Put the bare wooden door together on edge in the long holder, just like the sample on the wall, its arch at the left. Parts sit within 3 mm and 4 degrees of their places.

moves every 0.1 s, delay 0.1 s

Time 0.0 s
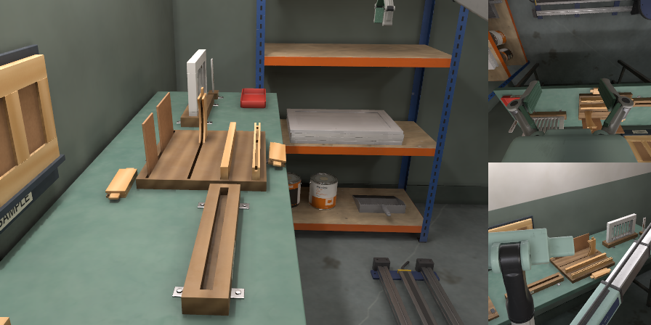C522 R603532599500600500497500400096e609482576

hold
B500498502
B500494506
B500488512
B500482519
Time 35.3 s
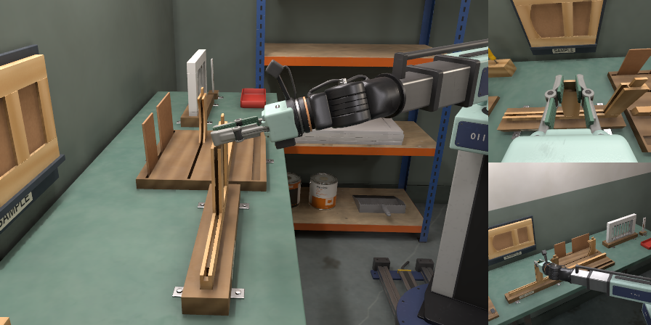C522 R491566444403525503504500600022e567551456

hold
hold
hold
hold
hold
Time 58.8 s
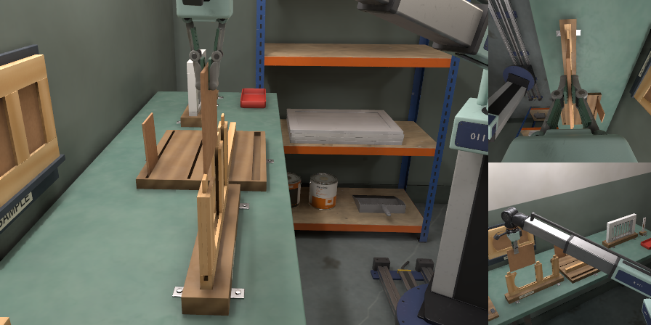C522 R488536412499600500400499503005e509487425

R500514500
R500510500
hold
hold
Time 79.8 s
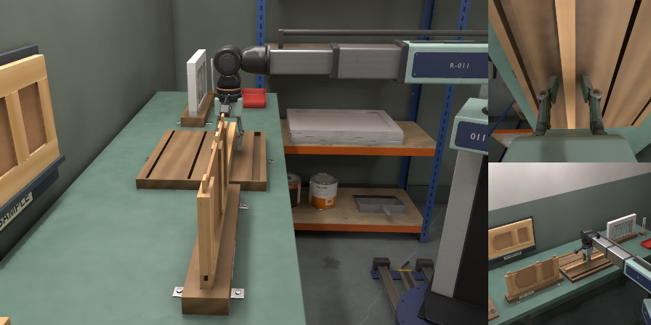C522 R491606540500600500400500503040e516549539

R500501500500500500460
R500500500
hold
hold
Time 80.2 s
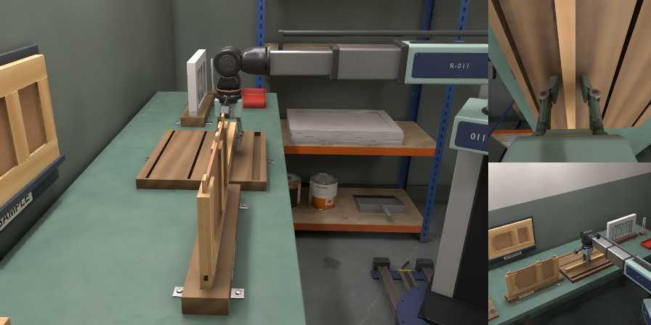C522 R491606540500600500400500503020e516549539

hold
hold
R500499500
R500494500
R500488500
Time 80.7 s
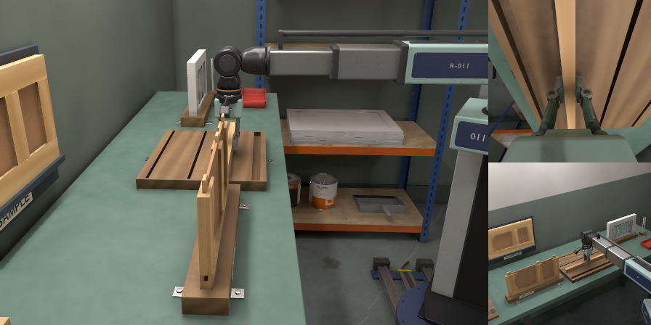C522 R491606540500600500400500503017e516549539

R500481500
R500477500
R500475500
R500475500
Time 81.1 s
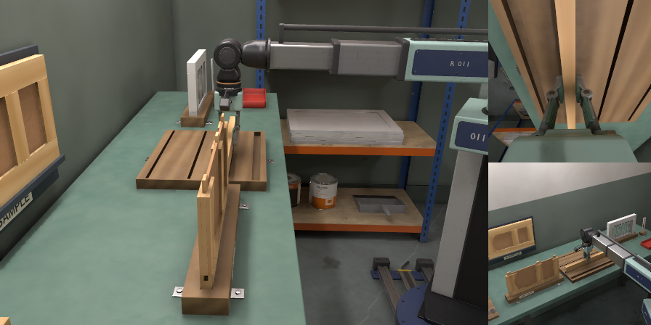C522 R491599540500600500400500503017e516543539

R500482500
R500490500
hold
hold
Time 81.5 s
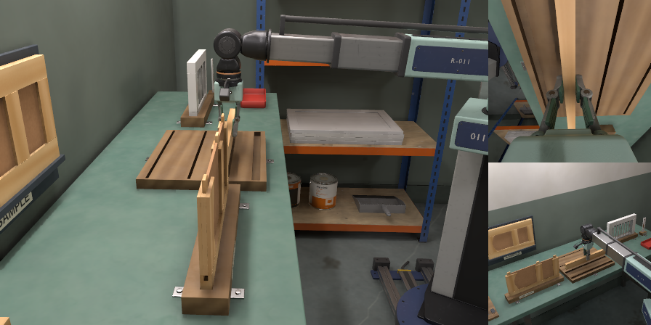C522 R491595540500600500400500503017e516539539

hold
hold
R495485492
R490471483
R485455474
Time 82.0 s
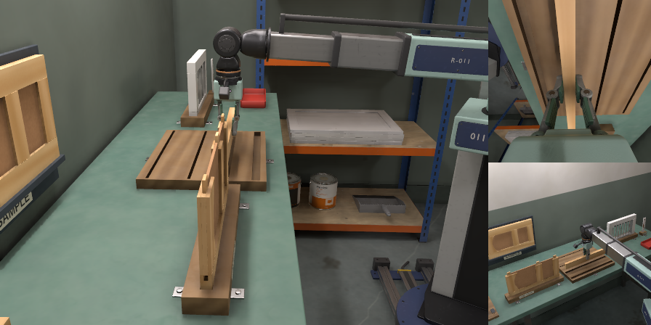C522 R490591539500600500400500503017e515536537

R481446469
R479440465
R479438463
R480439460
